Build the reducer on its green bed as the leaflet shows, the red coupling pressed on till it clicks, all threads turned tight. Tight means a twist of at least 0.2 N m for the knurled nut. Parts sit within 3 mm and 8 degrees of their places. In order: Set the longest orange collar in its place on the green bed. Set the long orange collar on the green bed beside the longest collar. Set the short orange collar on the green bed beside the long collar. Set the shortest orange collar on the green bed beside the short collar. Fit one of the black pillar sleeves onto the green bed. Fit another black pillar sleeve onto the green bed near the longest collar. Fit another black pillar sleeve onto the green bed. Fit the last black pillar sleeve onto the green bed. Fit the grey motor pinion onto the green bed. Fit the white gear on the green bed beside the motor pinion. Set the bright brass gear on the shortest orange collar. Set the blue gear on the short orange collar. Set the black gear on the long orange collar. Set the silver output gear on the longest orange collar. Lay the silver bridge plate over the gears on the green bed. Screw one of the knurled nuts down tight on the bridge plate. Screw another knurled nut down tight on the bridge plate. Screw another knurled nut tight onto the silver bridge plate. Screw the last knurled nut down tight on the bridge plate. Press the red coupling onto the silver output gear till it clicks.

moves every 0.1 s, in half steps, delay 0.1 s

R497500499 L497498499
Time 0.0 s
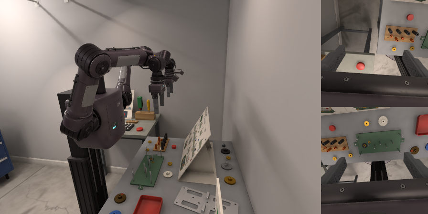C517 R495566456500600500478500402110e442502401 L514573555500600500478500403110e439506569

R497496497 L497496499
R497490497e501490502 L497488497e504490499
R497480499e503480501 L497478497e504480500
R496470500e504472500 L495470498e504470500
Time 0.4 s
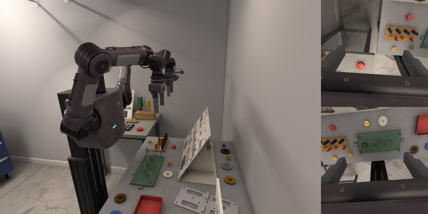C517 R495565456500600500478500402110e442502402 L514572555500600500478500403110e439506569

R495462498e503464503 L496462500e504464500
R497454497e500458504 L497454499e505458496
R497448499e497456510 L497448499e505454491
R497450499e499458509 L497450497e503454492
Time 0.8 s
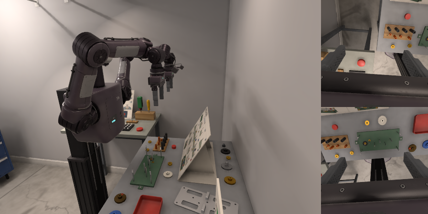C517 R495556456500600500478500402110e441494402 L513562555500600500478500403110e439498569

R497458497e501460504 L497456497e505458496
R497460497e503462501 L497458499e506460500
R497458499e503460503 L497458499e506460500
R497460499e504460500 L497460499e504460500
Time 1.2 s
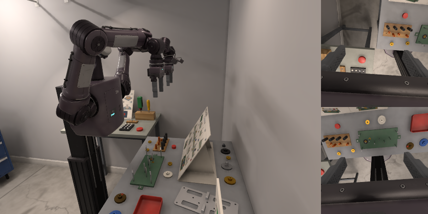C517 R495547456500600500478500402110e441484403 L513553555500600500478500403110e439488568

R497460499e503460501 L497460499e504460500
R497458497e501460504 L497456497e504458499
R497460497e503460501 L497458497e504460499
R497460497e503460503 L497458497e504460499
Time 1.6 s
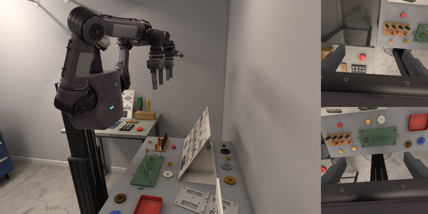C517 R495537456500600500478500402110e441475403 L514543555500600500478500403110e439479568

R497460499e503462503 L497460499e504460500
R497458499e503460503 L497458499e504460499
R496458500e503460503 L497458499e506458498
R495458498e503460501 L497456497e504458499
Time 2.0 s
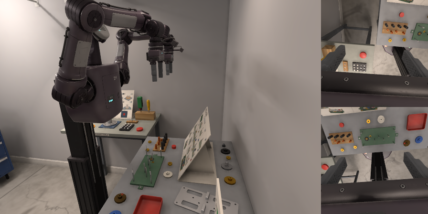C517 R496529456500600500478500402110e441466403 L514535555500600500478500403110e439470568

R497460497e503460501 L495458498e504460500
R497458497e501460504 L495456498e504460500
R497460497e503460503 L497458499e506460500
R497460499e503460503 L497458499e506458498
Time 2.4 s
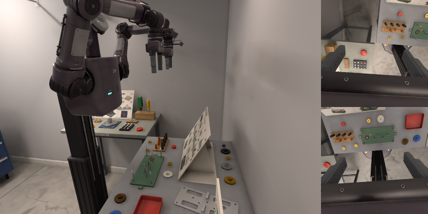C517 R495520456500600500478500402110e441457403 L513526555500600500478500403110e439461568

R497460499e503460503 L497460497e504458499
R497458497e503460501 L497458497e504460499
R495460498e504462500 L497460497e505462502
R495468498e507464497 L497468497e507464506
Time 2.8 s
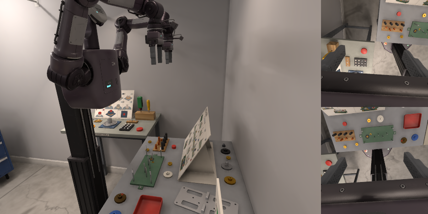C517 R496510456500600500478500402110e441448402 L514516555500600500478500403110e439452568

R497480497e507472497 L497478499e505472507
R497488499e504486500 L497488499
hold
R497498497
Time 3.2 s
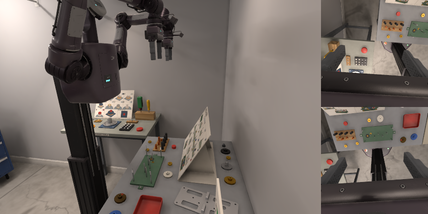C517 R495506456500600500478500402110e442442401 L514512555500600500478500403110e439446569

L495496498
hold
R495498498
hold
L495500504
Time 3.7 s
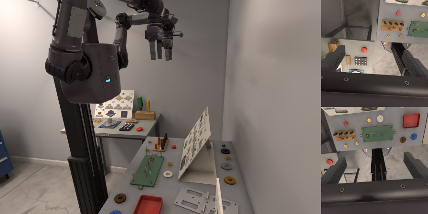C517 R495506456500600500478500402110e442442401 L514512555500600500478500403110e439446569

L494502511499500498500
L491508521499498498500
L488512529499498498500
L485518536497498497500
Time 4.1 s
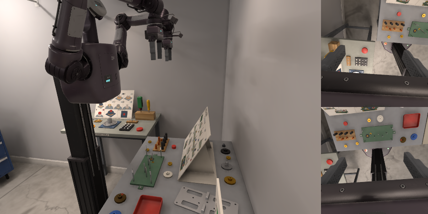C517 R496506456500600500478500402110e442442401 L513513557501600500478500402110e437447571

L482524542
L479532545495500498500
L477542544495500498500
L474550543495502498500
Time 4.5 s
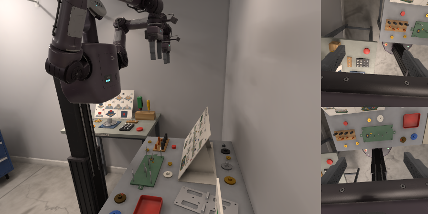C517 R495506456500600500478500402110e442442401 L510518566502600497479498402110e433452578

L473558539494504500500
L472568531492506501500e485548536
L472578522492508501500e487558542
L472586511492512501500e490562541
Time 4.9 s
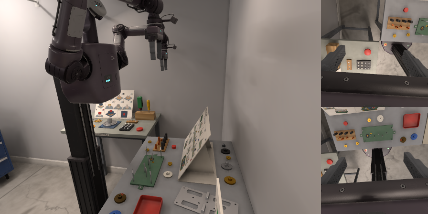C517 R495506456500600500478500402110e442442401 L505533576503600490476491403110e427462586

L475590497489516500500e494566539
L477594481489520500500e502570536
L480594467490524502500e513572533
L483592453492528501500e516572530
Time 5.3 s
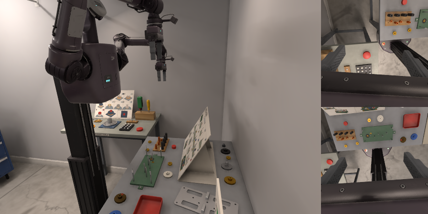C517 R495506456500600500478500402110e442442401 L500553576500598482465483408110e425477594

L487588441491532499500e523572525
L487582432492536497500e531568518
L489576425494538496500e536568515
L487568421494542496500e545562510
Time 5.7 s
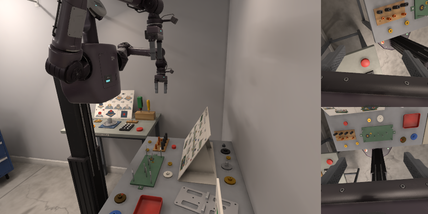C517 R495506456500600500478500402110e442442401 L498571566496597476447478418110e430492600

L489558418496544495500e552552505
L487550421500544494500e555546502
L487542425501544491500e554536495
L486536434503544490500e557524492
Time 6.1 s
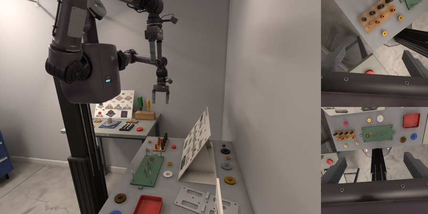C517 R495506456500600500478500402110e442442401 L496586549491596475423477441110e441504601

L485530441505544491500e558516489
L486524450504542490500
L486520460506540489500
L487514468509538490500e547506488
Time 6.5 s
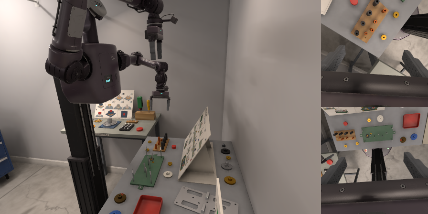C517 R495506456500600500478500402110e442442401 L493595534490598482405486473110e452508599

Re505500502 L488512477509536490500e545494484
L491510482509532490500e542490487
Re500502506 L493506488511532489500e541484484
L491504495510528492500e533486485
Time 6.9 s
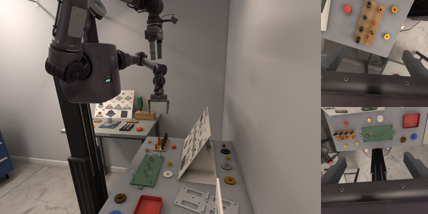C517 R495506456500600500478500402110e442442401 L491598529493599489400493495110e461508596

L493504499509522494500e524488486
L493502499507518495500
L496500500505514496500
L496500501505508496500e513488490
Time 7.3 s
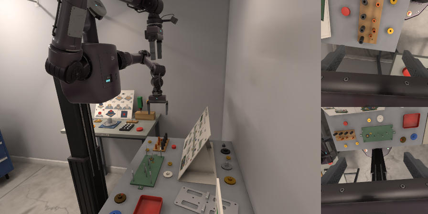C517 R495506456500600500478500402110e442442401 L490599528498600497401498516110e467505594

L498500501503506497500
hold
hold
hold
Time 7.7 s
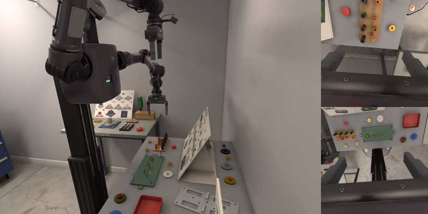C517 R495506456500600500478500402110e442442402 L490599528500600500402500522110e468504593

hold
L495498498
L494496496
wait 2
R496500495500498500500 L497504499500500500460
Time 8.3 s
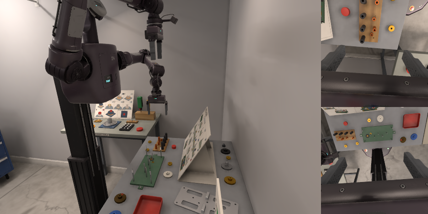C517 R495506456500600500478500402110e442442402 L490599528500600500402500522110e468504593

R488500481500490500500e485494489 L497532499500500500460
R477498464500480500500e464488476 L497564499500500500460e521524489
R469498450502474499500e446486468 L497588499e524540486
R466500443502470499500e445490464 L495598498500500500460e527542482
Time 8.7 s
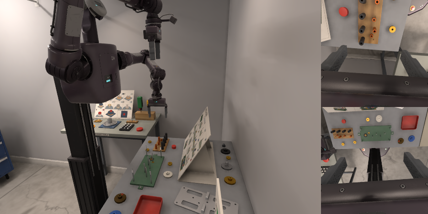C517 R493506452500600500486500401110e438441399 L490607528500600500402500522096e470506591

R463498441500468500500 L497600499500500500460e531542475
R466498443500468500500 L498596501499500498460e523544478
R466500443500468500500 L498578501e518538480
R467500444500468500500 L497554499
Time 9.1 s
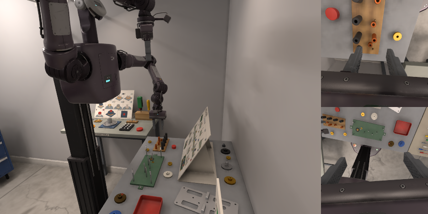C517 R487506441500600501507501400110e426440389 L490626528499600500402499522046e477516587

R467498444498470501500 L497528499
R467498446498472501500
R474500457500476500500
R481500469500484500500e490510480
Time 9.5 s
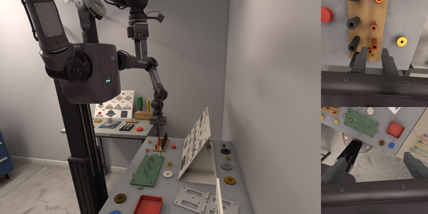C517 R480506428500600500533500406110e416441382 L490637528500600500402500522027e478519585

R490500485500492500500e502506488
R496500495e504500499
Re503498503
hold
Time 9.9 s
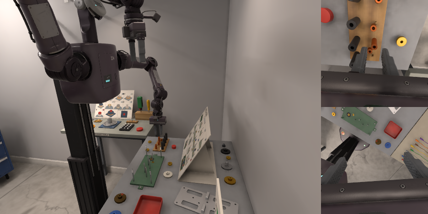C517 R478506424500600501540501408110e414442379 L490637528500600500402500522027e478519585

R496498500
hold
R495498498
R494498496
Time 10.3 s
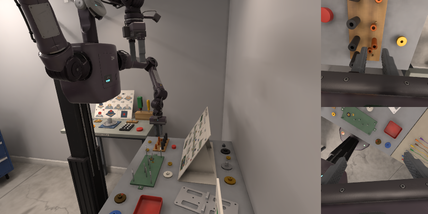C517 R478506424500600501540501408110e414442379 L490637528500600500402500522027e478519585

R494498496
hold
hold
L497524499
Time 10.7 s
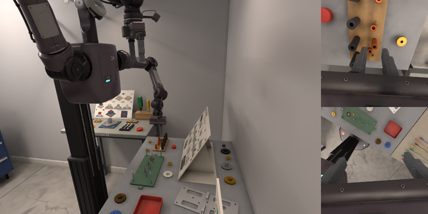C517 R477506424500600501540501408110e414442379 L490637528500600500402500522027e478519585

L499550496502500499500
L499556496
L499546498
L497526499
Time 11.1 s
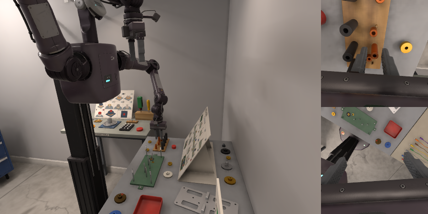C517 R477506424500600501540501408110e414442379 L490647528500600501402500522027e482524581

hold
hold
L498498501500500500473
hold
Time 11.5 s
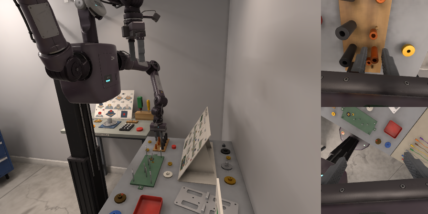C517 R477506424500600501540501408110e413442379 L490649528500600500402500522027e482525580

hold
L497498499
hold
hold
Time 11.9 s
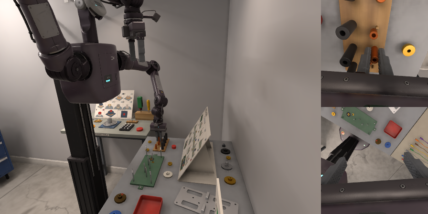C517 R477506424500600501540501408110e414442379 L490649528500600500402500522013e482525580

hold
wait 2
L497466499
L497434493
L495428465
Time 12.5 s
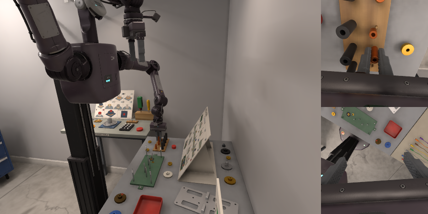C517 R477506424500600501540501408110e413442379 L490646528500600500402500522013e481524581

L488440438e533490474
L484462414e556508445
L483482399e564522424
L481492395e562530412
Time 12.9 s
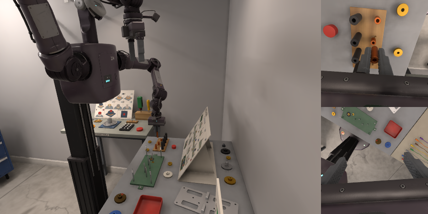C517 R477506424500600501540501408110e413442379 L488634516500600500402500522013e486522577

L482492397e555528407
L478490399e546528401
L478490399e538526396
L478492399
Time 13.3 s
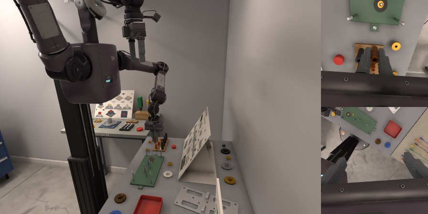C517 R478506423500600501540501408110e413442379 L484632493500600500402500522013e499528557

L480492398
L480492398
L481492400
L483490399e500504394
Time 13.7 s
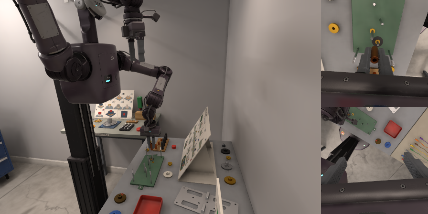C517 R477506423500600501540501408110e413442379 L480630470500600500402500522013e503534534

L481490400e498484389
L482490402e490484394
L482494408e480496409
L486506434
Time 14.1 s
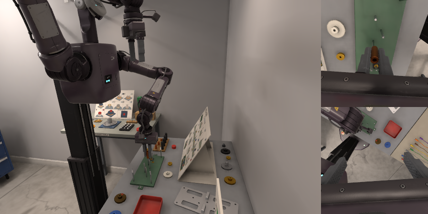C517 R477506423500600501540501408110e413442379 L476629450500600501402500522013e502533510

R498498505 L491516463
L497512486
hold
hold
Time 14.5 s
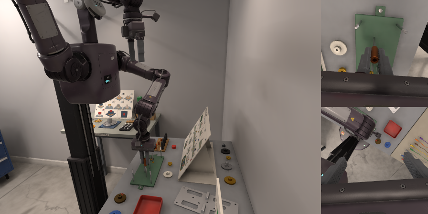C517 R477506423500600501540501408110e413442379 L474631437500600501402500522013e498534500

hold
hold
hold
hold
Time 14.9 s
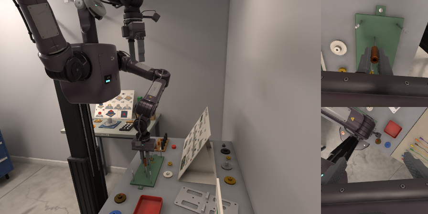C517 R477506423500600501540501408110e413442379 L474631437500600500402500522013e498534500

L500500504
hold
L498498505
hold
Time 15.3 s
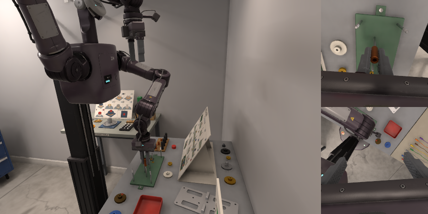C517 R477506423500600501540501408110e413442379 L474631437500600500402500522013e498534501

L499498503
L498500501
L498506501
L498510501
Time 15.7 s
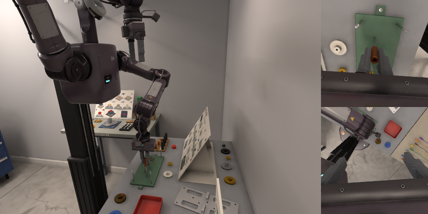C517 R477506423500600501540501408110e413442379 L474631437500600500402500522013e498534501

L498510501
L498508501
L497508503
L497506503
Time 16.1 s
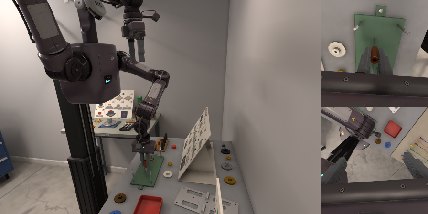C517 R477506423500600501540501408110e413442379 L474634437500600500402500522013e498536500

hold
hold
hold
L499518503
L499538503
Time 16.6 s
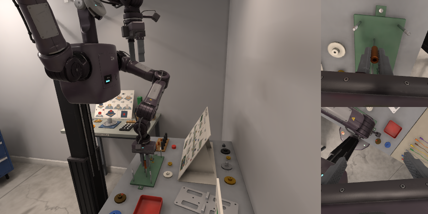C517 R477506423500600501540501408110e413442379 L474635437500600500402500522013e497536500

L499544503
L499542503
L499540503
L499534503500500500510
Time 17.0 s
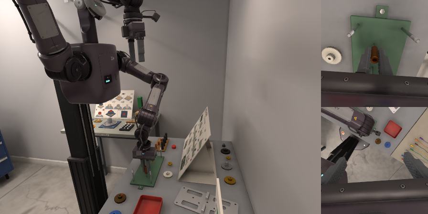C517 R477506423500600501540501408110e413442379 L474644437500600500402500522013e495541499

L499518503500500500509
hold
hold
hold
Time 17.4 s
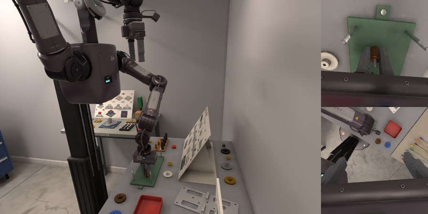C517 R477506423500600501540501408110e413442379 L474648437500600501402500522023e493543499

hold
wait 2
L498466501
L499432503e522466506
L500412506e528454510
